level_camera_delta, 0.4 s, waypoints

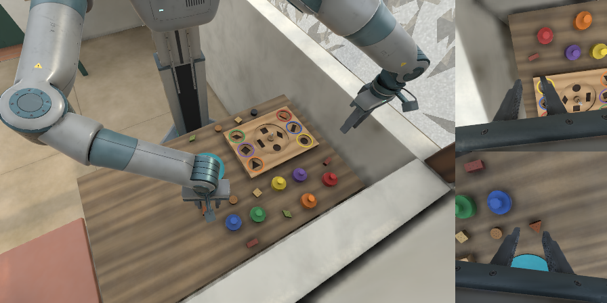R -43 723 208, 0 100 1, -100 0 -5, 47. L 439 594 447, 0 100 1, -88 0 -48, 38. Base. Camera 804, 3 87 50, 100 -3 0

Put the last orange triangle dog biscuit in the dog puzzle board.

R495542495499504500500 L506498494500502500500 B500500500
